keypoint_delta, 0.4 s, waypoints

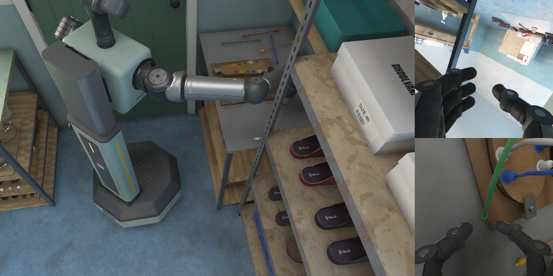R 423 1250 1063, -11 93 36, 2 -36 93, 30, tips 0 -25 145, 23 102 129, 0 23 147, -23 103 129. L -665 1525 1018, -49 6 -87, 84 30 -45, 22, tips 0 21 145, 23 -19 147, 0 -19 147, -23 -19 147. Base. Camera 2089, 4 84 54, 100 -4 0

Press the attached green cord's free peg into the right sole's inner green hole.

R498507503500502495499499503t500500500i500500500m500500500r500501500 L500500500500500501500500501t500501500i500500500m500500500r500500500 B500500500
